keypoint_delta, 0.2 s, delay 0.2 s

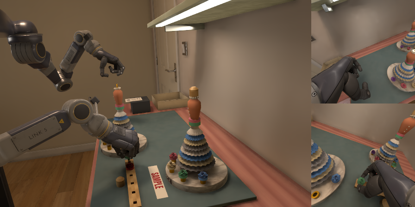R -116 350 651, -3 94 34, 100 0 10, 10, tips 15 28 124, 16 63 125, 7 44 69, -10 40 61, -21 40 55. L -211 143 1018, 6 94 -34, -98 0 -19, 22, tips 17 -21 107, 17 -72 108, 6 -44 74, -10 -40 66, -21 -39 60. Base. Camera 1245, -2 27 96, 100 7 0

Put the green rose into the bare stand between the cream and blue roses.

R491463526508502498488504491t501507498i501492498m500500497r500501496l500501497 L500500500496500499504500501t500500500i500500500m500500500r500500500l500500500
